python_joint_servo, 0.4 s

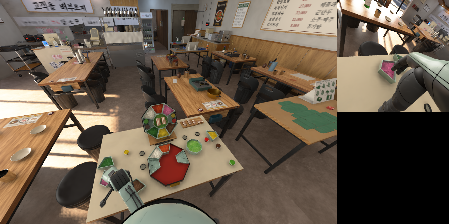R joints -45 -6 125 6 -83 -9, 352 333 902, 0 0 -100, 56 83 0, 104, tips 19 -6 149, 31 118 150, 8 118 150, -13 48 80. Torso joints 694. Base. Head 1 40. Camera 116 2 1684, 77 1 -64, 2 -100 0
arm.servo_j([-0.791, -0.107, 2.185, 0.109, -1.442, -0.161])
arm.gripper.move(0.104)
arm.move_thumb(0.019, -0.006, 0.149)
arm.move_index(0.031, 0.118, 0.150)
arm.move_middle(0.008, 0.118, 0.150)
arm.move_ring(-0.013, 0.048, 0.080)
torso.move(0.694)
base.move(0.000, 0.000, 0.000)
head.move(0.019, 0.698)

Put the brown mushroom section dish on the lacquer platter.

arm.servo_j([-0.789, -0.107, 2.184, 0.110, -1.443, -0.162])
arm.move_index(0.031, 0.117, 0.150)
base.move(-0.031, 0.002, -0.123)
head.move(0.019, 0.701)
